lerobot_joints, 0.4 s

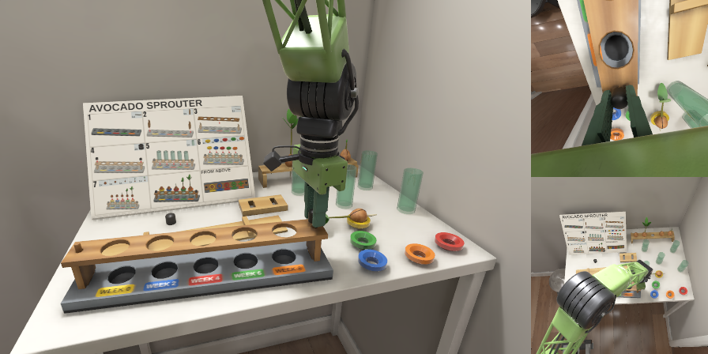R joints 16 42 103 0 35 41, 825 -225 92, 0 0 -100, 84 54 0, 22. Torso joints 680. Base. Camera 323 -252 402, 89 21 -40, 23 -97 -1
{"j1.pos": 16.4, "j2.pos": 41.8, "j3.pos": 103.1, "j4.pos": -0.2, "j5.pos": 34.8, "j6.pos": 41.4, "grip.pos": 21, "t1.pos": 680.2, "forward.pos": 0.0, "left.pos": 0.0, "turn_left.pos": 0.0}

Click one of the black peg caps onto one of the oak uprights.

{"j1.pos": 16.4, "j2.pos": 43.0, "j3.pos": 103.5, "j4.pos": -0.2, "j5.pos": 33.3, "j6.pos": 41.4, "grip.pos": 11, "t1.pos": 680.1, "forward.pos": -0.1, "left.pos": -0.2, "turn_left.pos": 0.0}
